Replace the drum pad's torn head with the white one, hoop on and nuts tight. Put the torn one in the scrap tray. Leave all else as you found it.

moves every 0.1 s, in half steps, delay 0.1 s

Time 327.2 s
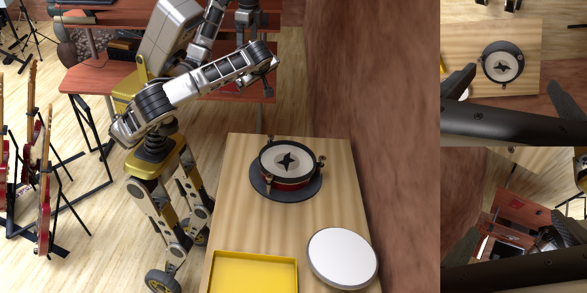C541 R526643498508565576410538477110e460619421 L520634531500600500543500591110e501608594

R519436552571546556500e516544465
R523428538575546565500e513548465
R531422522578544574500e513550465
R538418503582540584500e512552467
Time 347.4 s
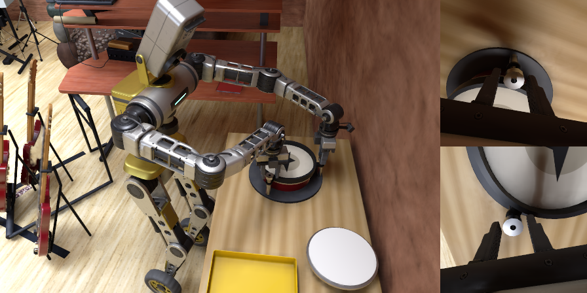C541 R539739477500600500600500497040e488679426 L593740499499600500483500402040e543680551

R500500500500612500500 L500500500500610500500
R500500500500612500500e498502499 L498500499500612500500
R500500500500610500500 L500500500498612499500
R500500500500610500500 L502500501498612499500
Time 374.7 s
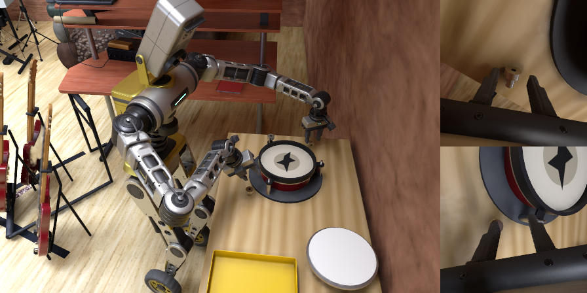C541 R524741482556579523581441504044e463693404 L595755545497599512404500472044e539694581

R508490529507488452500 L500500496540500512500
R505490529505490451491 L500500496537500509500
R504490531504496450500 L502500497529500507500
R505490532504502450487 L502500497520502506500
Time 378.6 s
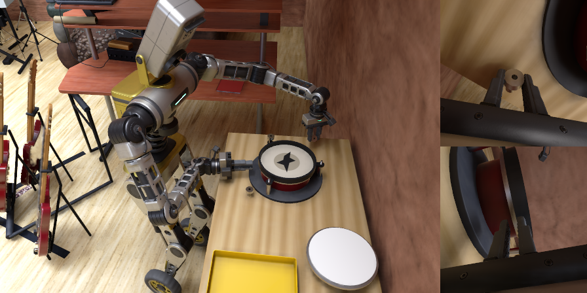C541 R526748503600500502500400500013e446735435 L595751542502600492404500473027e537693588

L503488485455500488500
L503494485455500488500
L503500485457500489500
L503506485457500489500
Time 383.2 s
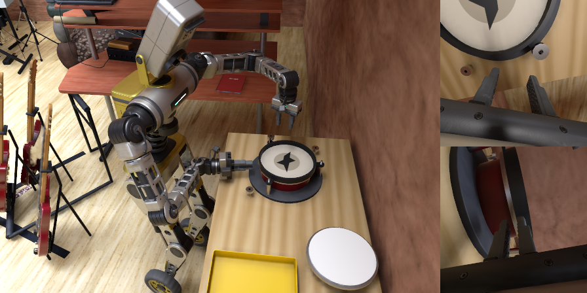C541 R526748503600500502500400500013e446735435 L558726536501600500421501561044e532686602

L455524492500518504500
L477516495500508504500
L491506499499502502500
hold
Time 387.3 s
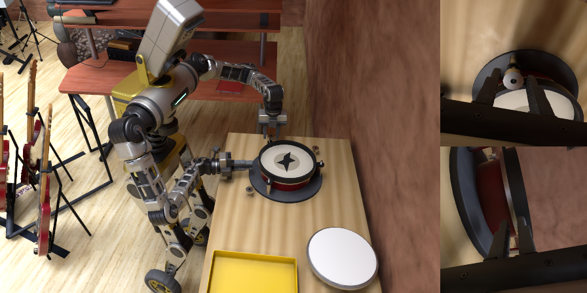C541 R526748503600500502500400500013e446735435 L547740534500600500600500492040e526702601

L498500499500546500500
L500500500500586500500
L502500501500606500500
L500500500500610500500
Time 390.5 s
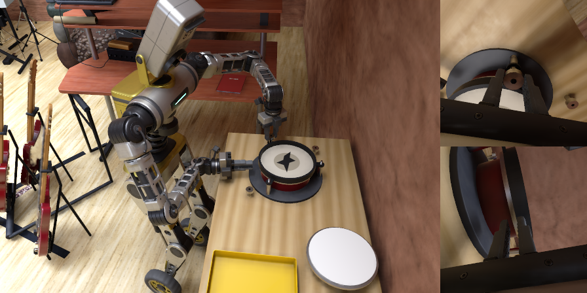C541 R526748503600500502500400500013e446735435 L547740534500600500590500543029e530688604

L500500500500500500500
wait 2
L500500500500454500500
L500500500500408500500
L500498500500390500500
L500498500500390500500
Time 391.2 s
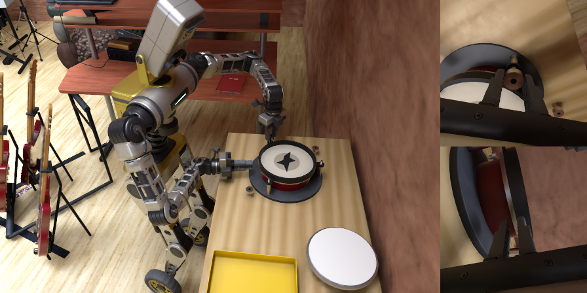C541 R526748503600500502500400500013e446735435 L547740534500600500572500570029e530688604

L500498500500388500500
L500498500500388500500e500500500
L500498500500388500500
L500498500500388500500
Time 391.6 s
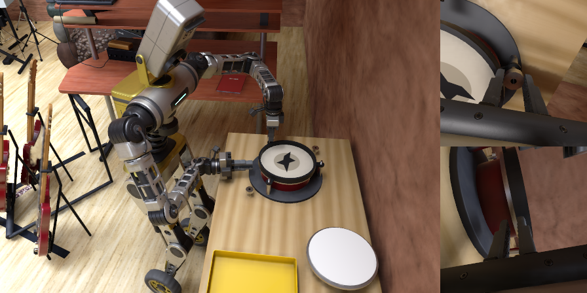C541 R526748503600500502500400500013e446735435 L547740534500600500498500600029e530690604

L500498500500388500500
L500498500500388500500
L500498500500388500500
L500498500500390500500
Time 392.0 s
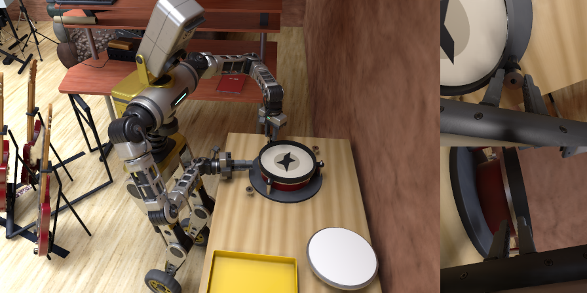C541 R526748503600500502500400500013e446735435 L547740534500600500426500567029e529691604

L500498500500390500500
L500498500500388500500
L500498500500388500500
L500498500500388500500
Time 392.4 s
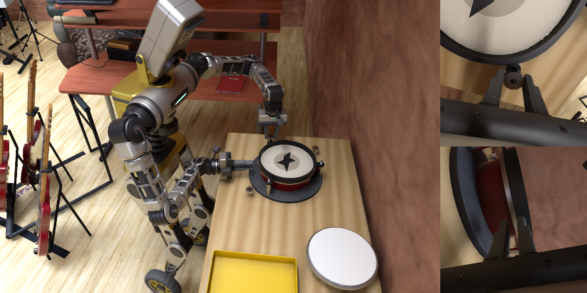C541 R526748503600500502500400500013e446735435 L547740534500600500400500492029e529693604

L500498500500388500500
L500498500500388500500
L500498500500388500500
L500498500500388500500
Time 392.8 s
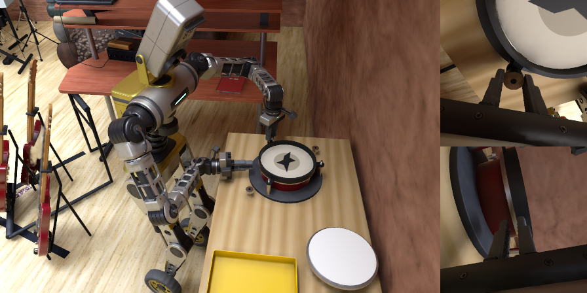C541 R526748503600500502500400500013e446735435 L547740534500600500447500415029e528696603

L500498500500388500500
L500498500500388500500e500502500
L500498500500388500500
L500498500500388500500
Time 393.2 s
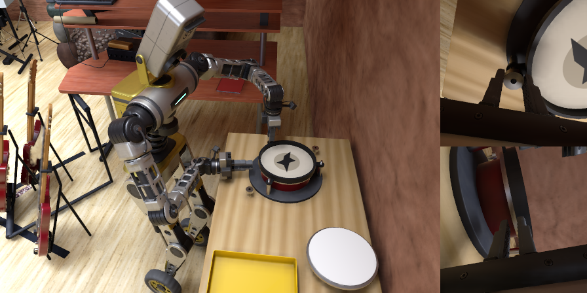C541 R526748503600500502500400500013e446735435 L547740534500600500526500403029e528697603

L500498500500388500500
L500498500500390500500
L500498500500390500500
L500498500500396500511
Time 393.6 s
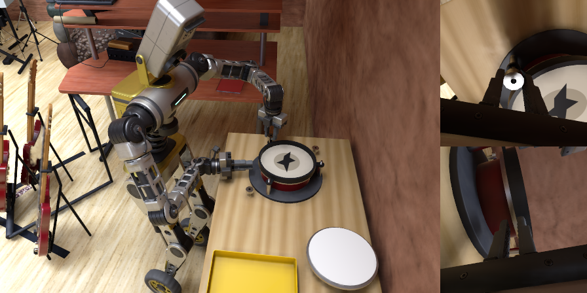C541 R526748503600500502500400500013e446735435 L547740534500600500583500444029e527699602

L500498500500432500500
hold
hold
L498502499500508500500
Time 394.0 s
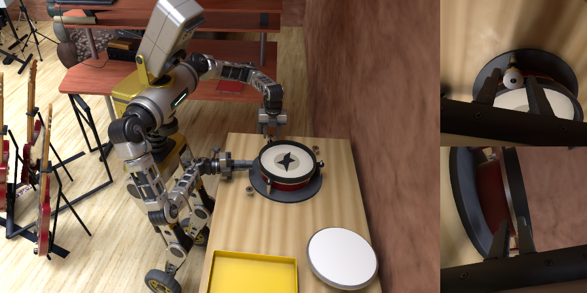C541 R526748503600500502500400500013e446735435 L547739534500600500600500491040e526701601

L498500499500546500500
L500500500500588500500
L502500501500608500500
L500500500500610500500
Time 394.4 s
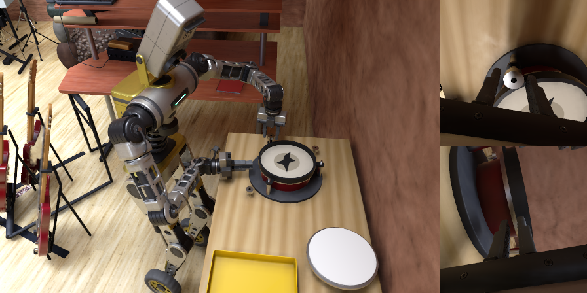C541 R526748503600500502500400500013e446735435 L547739534500600500591500460040e527700602

L500500500500610500500
L500500500500612500500
L500500500500612500500
L500500500500612500500
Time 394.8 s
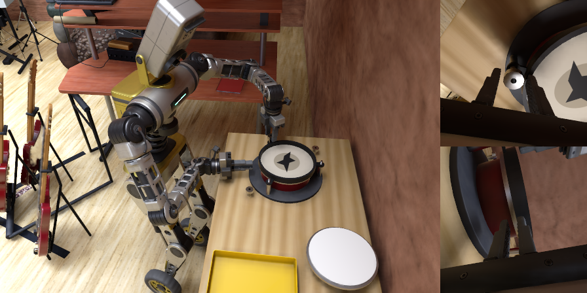C541 R526748503600500502500400500013e446735435 L547739534500600500533500406040e528697603

L500500500500610500500
L500500500500610500500
L500500500500612500500
L500500500500612500500
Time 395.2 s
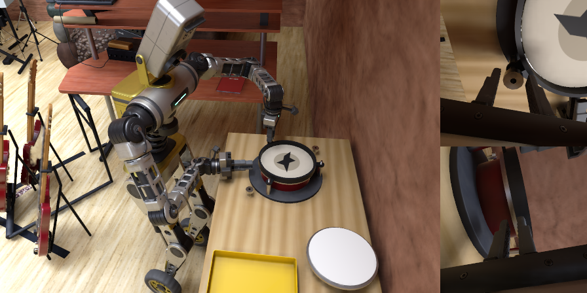C541 R526748503600500502500400500013e446735435 L547740534500600500454500411040e528695603

L500500500500612500500
L500500500500612500500
L500500500500610500500
L500500500500610500500
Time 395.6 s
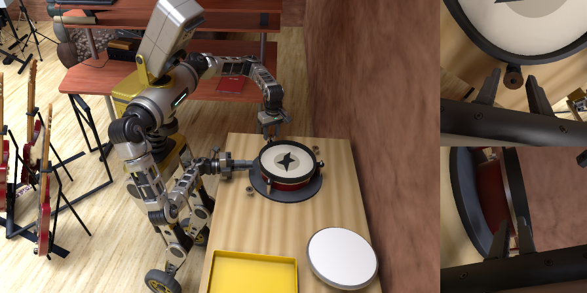C541 R526748503600500502500400500013e446735435 L547739534500600500404500474040e529693603

L500498500500612500500
L499500502499612502500
L500500500499612502500
L500500500500612500500
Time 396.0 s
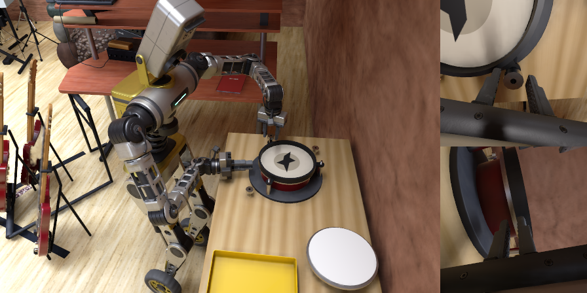C541 R526748503600500502500400500013e446735435 L547739534500600500415500552040e529691604

L500500500500610500500
L500500500500610500500
L500500500500612500500
L500500500500612500500
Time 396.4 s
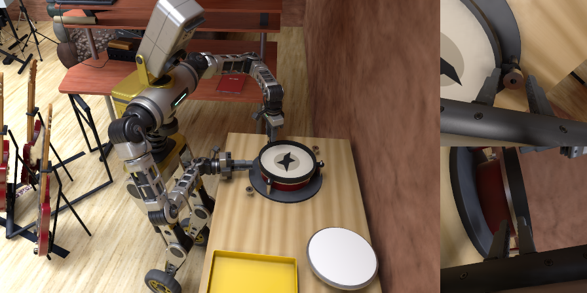C541 R526748503600500502500400500013e446735435 L547739534500600500480500598040e530690604

L500500500500612500500
L500500500500612500500
L500500500500610500500
L500500500500604500478
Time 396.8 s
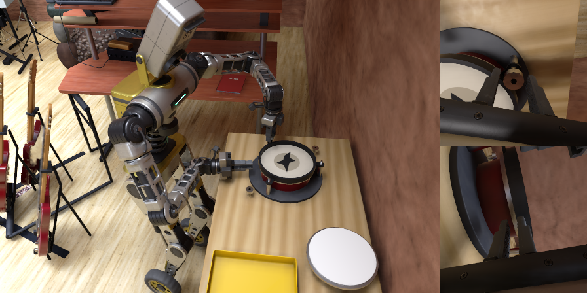C541 R526748503600500502500400500013e446735435 L547739534500600500558500581040e530688604

L500500500500568500500
L500500500500528500500
hold
hold
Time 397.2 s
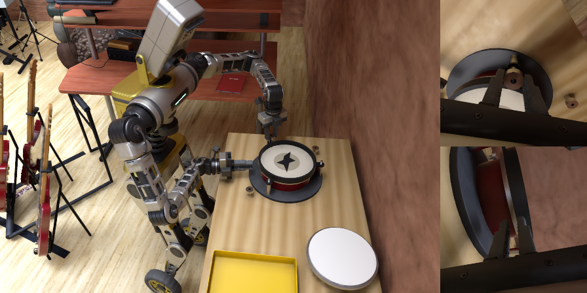C541 R526748503600500502500400500013e446735435 L547740534500600500591500542029e530688604

hold
hold
L500500500500456500500
L500500500500410500500
L500500500500390500500
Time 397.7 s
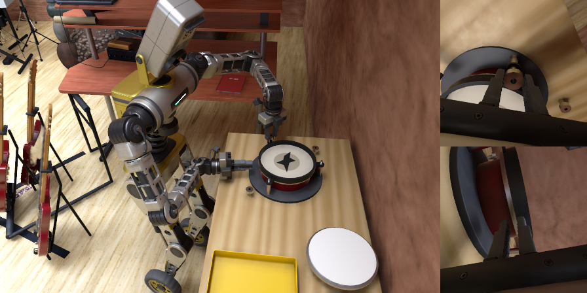C541 R526748503600500502500400500013e446735435 L547740534500600500579500561029e530688604

L500498500500388500500
L500498500500388500500e500500500
L500498500500388500500
L500498500500388500500
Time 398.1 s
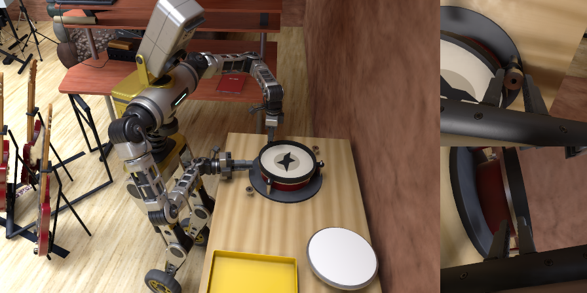C541 R526748503600500502500400500013e446735435 L547739534500600500510500599029e530689604

L500498500500388500500
L500498500500388500500
L500498500500388500500
L500498500500388500500
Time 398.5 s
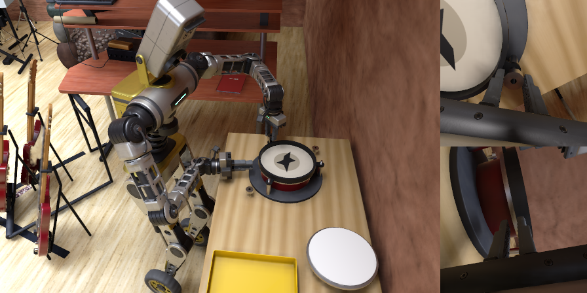C541 R526748503600500502500400500013e446735435 L547739534500600500434500575029e529690604

L500498500500388500500
L500498500500388500500
L500498500500388500500
L500498500500388500500
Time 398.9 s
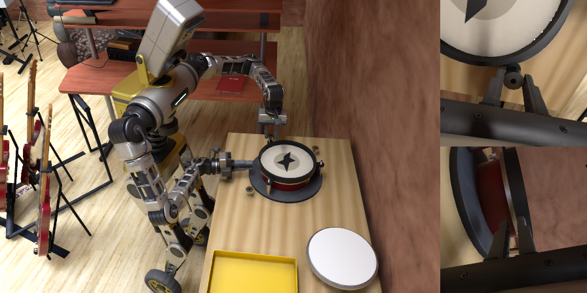C541 R526748503600500502500400500013e446735435 L547739534500600500400500502029e529692604

L500498500500388500500
L500498500500388500500
L500498500500388500500
L500498500500388500500
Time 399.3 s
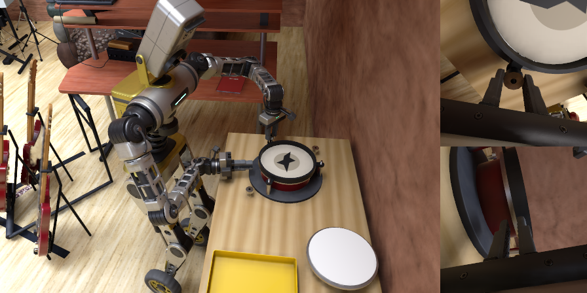C541 R526748503600500502500400500013e446735435 L547739534500600500430500428029e528694603

L500498500500388500500
L500498500500388500500
L500498500500388500500e499504497
L500498500500390500500
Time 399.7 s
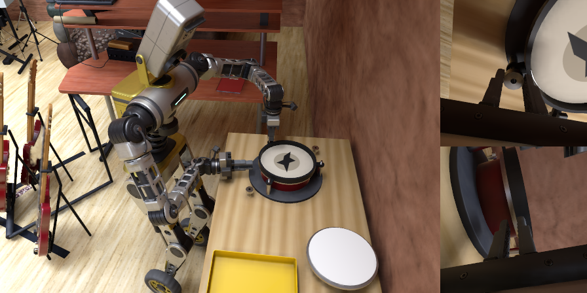C541 R526748503600500502500400500013e446735435 L547739534500600500505500400029e528697603

L500498500500388500500
L500498500500388500500
L500498500500388500500
L500498500500388500500
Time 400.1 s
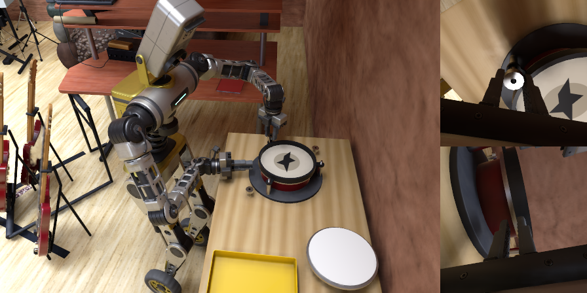C541 R526748503600500502500400500013e446735435 L547739534500600500576500436029e527698602

L500498500500396500511
L500498500500434500500
L498500499499482502500
L498502499499542502500
